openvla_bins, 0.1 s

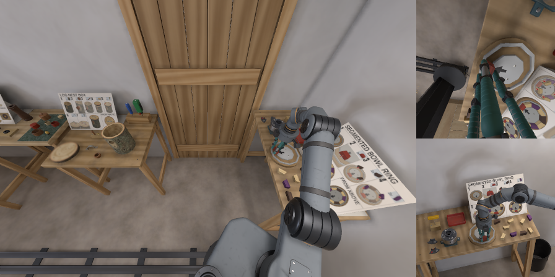R 441 72 917, 0 62 79, 50 -68 54, 32. Base. Camera 821, 0 -63 -78

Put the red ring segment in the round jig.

127 128 128 128 128 128 49 128 128 128
